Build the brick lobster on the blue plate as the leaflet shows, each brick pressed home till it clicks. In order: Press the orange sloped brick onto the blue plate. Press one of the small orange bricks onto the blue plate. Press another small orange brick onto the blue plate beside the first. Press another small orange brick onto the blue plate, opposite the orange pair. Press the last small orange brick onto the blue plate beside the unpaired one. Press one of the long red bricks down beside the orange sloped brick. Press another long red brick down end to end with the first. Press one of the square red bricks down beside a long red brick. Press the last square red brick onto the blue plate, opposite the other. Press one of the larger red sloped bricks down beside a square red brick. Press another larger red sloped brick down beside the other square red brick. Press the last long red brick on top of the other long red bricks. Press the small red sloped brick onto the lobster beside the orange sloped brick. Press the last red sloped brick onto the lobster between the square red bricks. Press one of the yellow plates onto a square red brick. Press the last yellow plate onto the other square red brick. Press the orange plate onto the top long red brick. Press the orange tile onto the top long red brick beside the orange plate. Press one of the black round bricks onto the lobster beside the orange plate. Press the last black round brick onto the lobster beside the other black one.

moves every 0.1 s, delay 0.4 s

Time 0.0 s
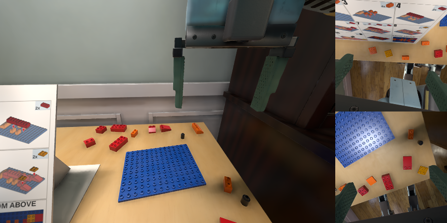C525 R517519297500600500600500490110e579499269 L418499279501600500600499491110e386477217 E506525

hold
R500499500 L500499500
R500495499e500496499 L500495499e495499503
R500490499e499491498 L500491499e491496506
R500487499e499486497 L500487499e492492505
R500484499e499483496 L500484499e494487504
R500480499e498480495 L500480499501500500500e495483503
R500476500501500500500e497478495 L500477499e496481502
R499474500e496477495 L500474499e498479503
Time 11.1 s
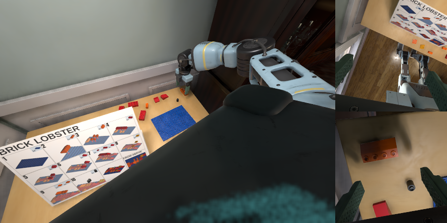C553 R525641402500600499550499413086e564555345 L389498243500600501581499558110e401478175 E465554

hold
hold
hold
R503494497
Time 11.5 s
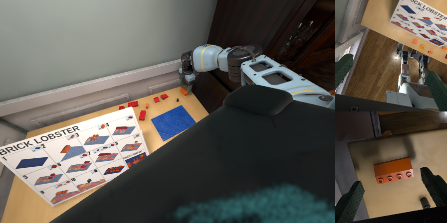C553 R527644406500600500549500413086e561558345 L389497243500600501581499558110e401478175 E465554

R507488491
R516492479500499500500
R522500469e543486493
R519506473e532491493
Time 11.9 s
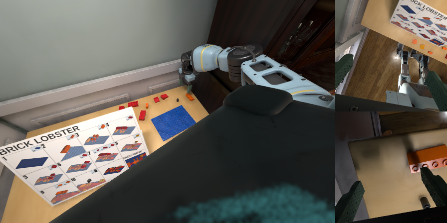C553 R527644406500600500549500413086e561558345 L389498243500600501581499558110e401478175 E465554

R511509484
R504508493
hold
hold
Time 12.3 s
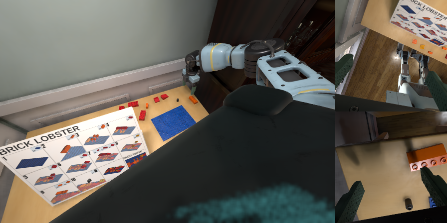C553 R533642398500600501550500413086e575552343 L389498243500600501581499558110e401478176 E465554

hold
R505494493500498500500
R510490486500497500500
R513497483500497500500
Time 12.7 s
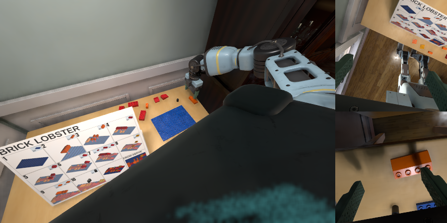C553 R536644394500600500550500413086e580552342 L389498243500600501581499558110e401478175 E465554

R512507483
R508508490
R502503497
hold
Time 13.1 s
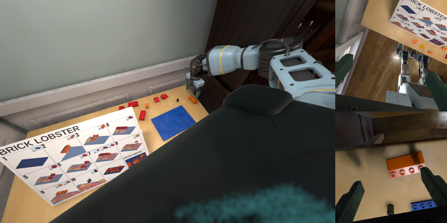C553 R538642391500600500552500415086e584550341 L389498243500600501581499558110e401478175 E465554

R500501500500499500500
hold
R500500500
R500501500500500500492
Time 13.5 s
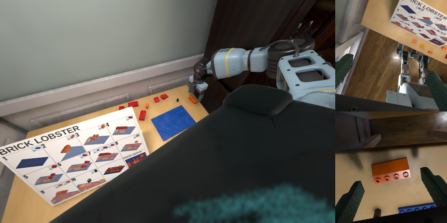C553 R541644386500600500553500415086e588550339 L389498243500600501581499558110e401478176 E465554

R500508500500501500500
R500516500
R500519500
R499516501
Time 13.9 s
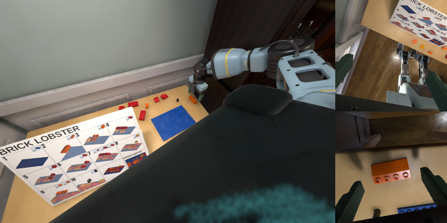C553 R541644386500600500554500416086e588550339 L389498243500600501581499558110e401478176 E465554

R500510500
R500503500500500500460
R500501500500500500460
R500500500500500500460
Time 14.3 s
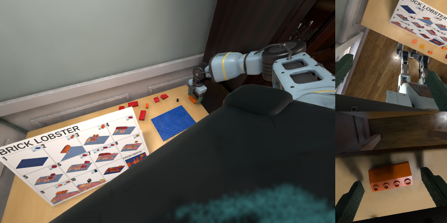C553 R541651386500600500553500415082e586553339 L389498243500600501581499558110e401478175 E465554

R500500500500500500490
R499499499500500500490
R498491496500500499490
R495483490500500498500
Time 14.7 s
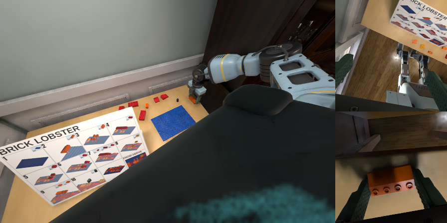C553 R541652386500600500553500415062e585554340 L389498243500600501581499558110e401478176 E465554

R485484473499501494500e501487501
R476490455498502490500e491489505
R471493448498502489500e484493507
R472495449498502489500
R480501462499501492500
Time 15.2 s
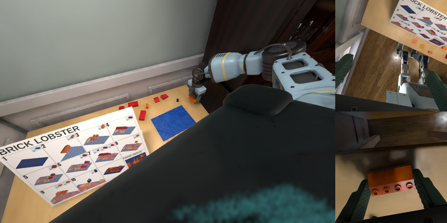C553 R540649384501600500553499415062e587552339 L389498243500600501581499558110e401478175 E465554

R488506477499501496500
R495506490
hold
hold
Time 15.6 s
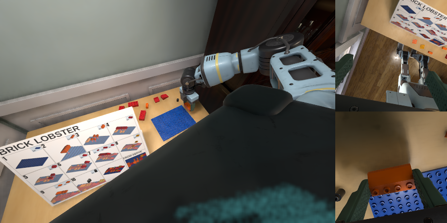C553 R529645363517599498550490414062e581549342 L389497243500600501581499558110e401478176 E465554

hold
hold
R500504498
R501508496500499500500
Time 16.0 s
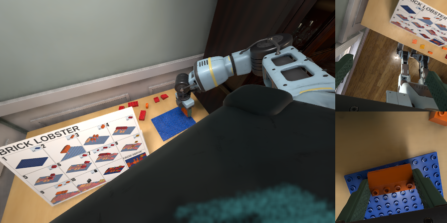C553 R526647357520598497549487414062e577550343 L389497243500600501581499558110e401478175 E465554

R502506496
R503502496500501500500
R504500499
R504500501
R503502501500500505500
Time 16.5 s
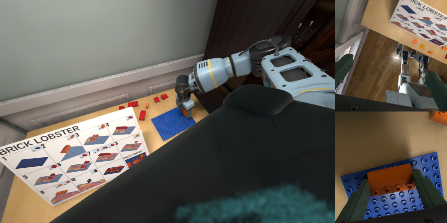C553 R526649356520598497550487414062e577551343 L389497243500600501581499558110e401478175 E465554

R503505501501500511500
R503512500502500513500
R502516500502500512500
R501515500501501507500
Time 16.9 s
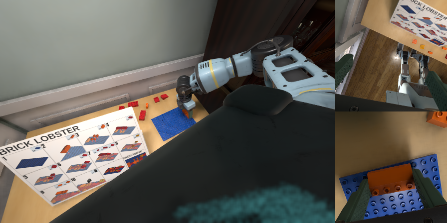C553 R527649356519598497549488414062e578551343 L389497243500600501581499558110e401478175 E465554

hold
R501508500499500500500
R501503500
R501501500
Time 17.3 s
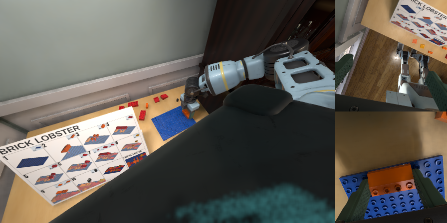C553 R527651357501600500550500413062e587552340 L389498243500600501581499558110e401478176 E465554

hold
hold
hold
R500501500499501500512
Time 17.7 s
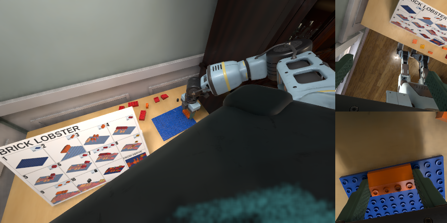C553 R528650356500600500550500413062e589552338 L389498243500600501581499558110e401478176 E465554

hold
hold
hold
R500498500
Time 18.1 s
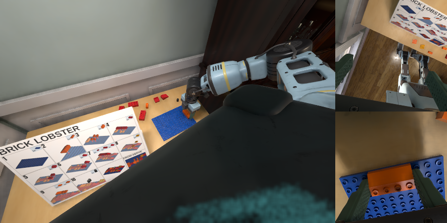C553 R528650356500600500550500413063e589552338 L389497243500600501581499558110e401478176 E465554

R500489500
R500477500500500500479e507488498
R500464499
R500454499500502499500
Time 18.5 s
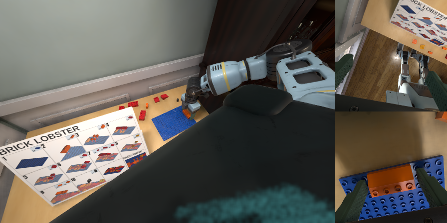C553 R528651356500600499549499413074e589552338 L389497243500600501581499558110e401478175 E465554

R501449499500504499500
R501450500500505500500
R500450500500505500500
R500451500500505500500e507485495
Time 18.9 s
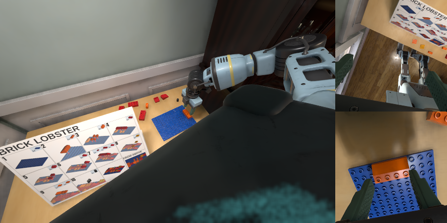C553 R528639356500600499549499413053e592547337 L389497243500600501581499558110e401478175 E465554

R500450499500506500500
R501450499499506500500
R501450499499506499500
R502451499500506499500
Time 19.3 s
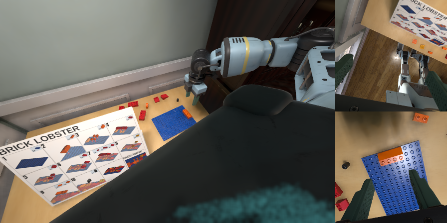C553 R528616356500600500543500409053e598542334 L389497243500600501581499558110e401478175 E465554

R513454494500506500500
R527462488500506500500
R543478481500507500500
R552496476500507499500
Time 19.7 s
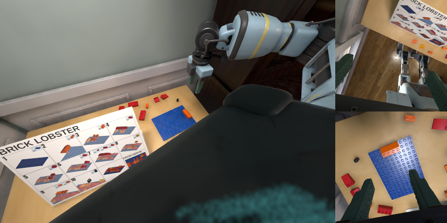C553 R528594356500600500534499406053e601536332 L389498243500600501581499558110e401478176 E465554

R546516479500507499500
R532531486500506500500
R516539493499505500500
R505540498499505499500
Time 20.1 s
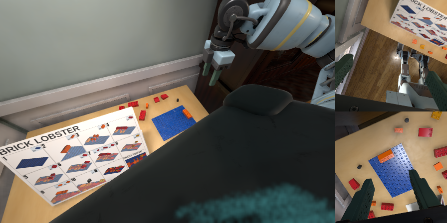C553 R542581350500600500524500403053e611537325 L389498243500600501581499558110e401478175 E465554

R500540500500505499500e501505498
R500539500500505500500e500505499
R500539500500505500500e499503500
R500539501500504500500
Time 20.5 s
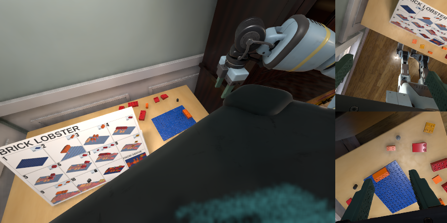C553 R554594344500600499516499401053e623544311 L389498243500600501581499558110e401478176 E465554

R499539501500504500500
R499540500500505500500
R499539500501504501500
R500538501501504501500
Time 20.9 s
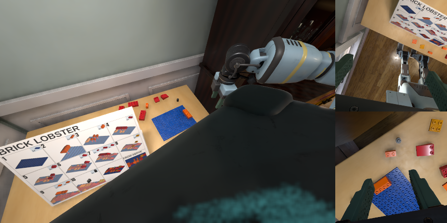C553 R554611344501600499508499400053e622546311 L389497243500600501581499558110e401478176 E465554

R500538501500503500500
R500538500500503500500
R500533500
R500526500
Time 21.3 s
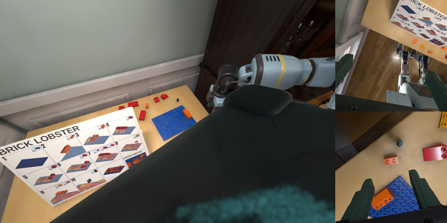C553 R554628344501600500502500400053e620545315 L389497243500600501581499558110e401478175 E465554

R500514500
R500504500
hold
hold
